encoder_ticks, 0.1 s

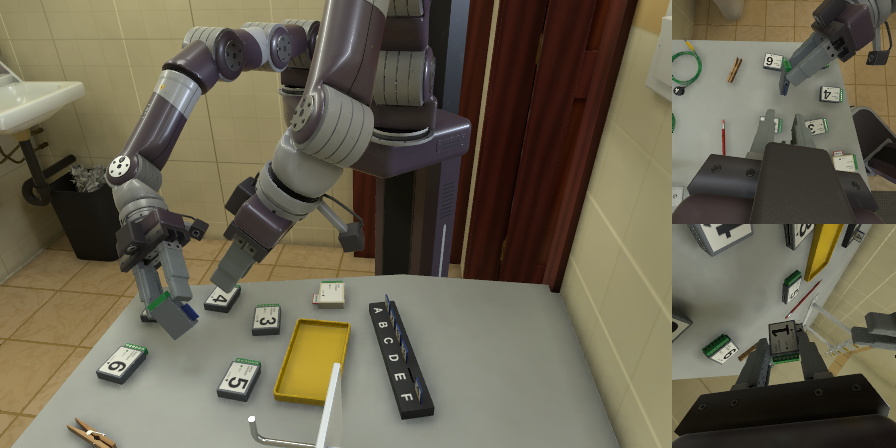R joints -33 83 -11 56 -91 -44 108, 542 315 84, 8 88 -46, -66 39 64, 39. L joints 43 20 35 79 47 51 -125, 472 396 155, 44 -37 -82, -74 -66 -10, 26. Torso joints 669. Camera 595 857 487, -43 -74 -51, -85 52 -3
1668,2988,1928,2686,1008,1549,3276,39,2533,2278,2449,2942,2581,2634,630,26,669

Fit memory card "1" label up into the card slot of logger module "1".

1652,2949,1949,2733,1060,1605,3039,0,2568,2253,2417,2958,2460,2654,697,66,669
